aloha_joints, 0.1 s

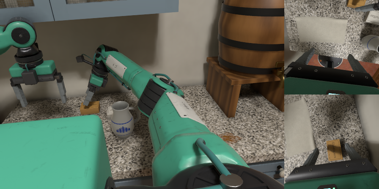R joints 75 5 -59 37 -94 81 -65, 801 -6 75, -1 52 -85, 100 1 -1, 85. L joints 94 27 -83 96 94 -98 70, 585 79 200, 0 0 -100, 0 -100 0, 110. Torso joints 650. Camera 3 -183 527, 86 -6 -50, -10 -99 -5
[1.637, 0.472, -1.448, 1.682, 1.644, -1.716, 1.220, 1.00, 1.313, 0.081, -1.030, 0.637, -1.640, 1.414, -1.140, 0.77, 0.650]

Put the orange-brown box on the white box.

[1.637, 0.472, -1.448, 1.682, 1.644, -1.715, 1.219, 1.00, 1.317, 0.070, -1.032, 0.612, -1.643, 1.404, -1.152, 0.77, 0.650]
